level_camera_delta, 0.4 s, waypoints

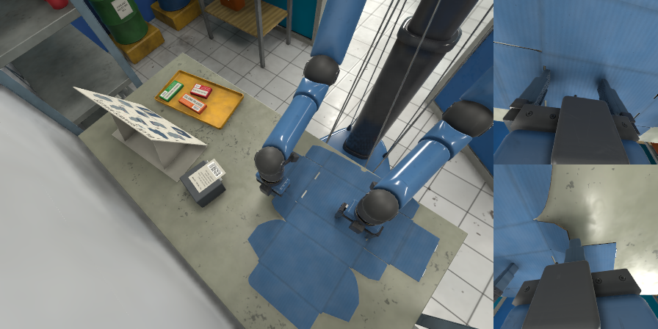R -1 769 257, 4 100 -3, -78 5 63, 0. L 245 805 149, 0 100 0, -78 0 62, 94. Base. Camera 820, -11 90 43, 99 13 0

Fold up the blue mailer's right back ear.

R524481476489499486500 L501514501501501500501 B500500501
